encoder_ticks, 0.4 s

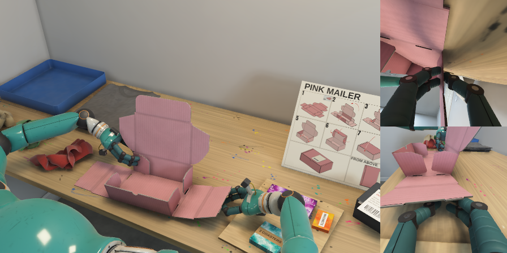R joints 70 94 -50 95 161 -59 -8, 521 -252 30, 10 89 -44, 99 -7 9, 8, tips 0 -13 146, 12 12 147, -12 12 146. L joints 85 71 -48 93 134 -57 -143, 561 96 48, 0 -88 -48, 98 11 -19, 0, tips 0 5 145, 12 -11 146, -12 -12 143. Torso joints 309. Base. Camera -320 -630 954, 71 41 -57, 47 -88 -4
2846,3112,1478,3124,3874,1380,1961,8,0,-13,146,12,12,147,-12,12,146,3016,2853,1500,3109,3577,1403,422,0,0,5,145,12,-11,146,-12,-12,143,309,0,0,2048

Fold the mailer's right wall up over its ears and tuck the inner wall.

2792,3117,1563,3173,3824,1413,2068,34,0,-27,146,12,30,147,-12,26,146,3007,2850,1493,3107,3571,1405,414,1,0,-16,132,12,13,134,-12,2,137,312,0,0,2048
